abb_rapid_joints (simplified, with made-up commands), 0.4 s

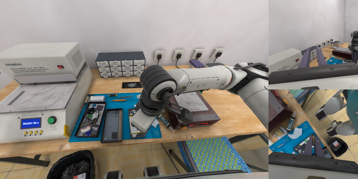R joints 83 26 -80 129 -90 99 -123, 292 -69 93, 0 0 -100, -71 70 -1, 9. L joints 57 129 -70 126 30 47 -114, 377 345 354, 73 -68 1, -68 -73 0, 24. Torso joints 260. Base. Head -5 46. Camera 150 -7 480, 69 -6 -72, -9 -100 0
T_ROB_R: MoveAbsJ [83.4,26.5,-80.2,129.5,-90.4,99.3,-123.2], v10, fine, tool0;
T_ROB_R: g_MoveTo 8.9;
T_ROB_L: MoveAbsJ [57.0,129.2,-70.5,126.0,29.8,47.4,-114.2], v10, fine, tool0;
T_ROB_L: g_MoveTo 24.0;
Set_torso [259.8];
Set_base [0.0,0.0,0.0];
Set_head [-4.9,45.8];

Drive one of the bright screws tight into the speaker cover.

T_ROB_R: MoveAbsJ [82.8,26.9,-80.0,129.7,-91.0,99.4,-80.0], v10, fine, tool0;
T_ROB_R: g_MoveTo 0.0;
T_ROB_L: MoveAbsJ [57.0,129.2,-70.5,125.9,29.7,47.4,-114.2], v10, fine, tool0;
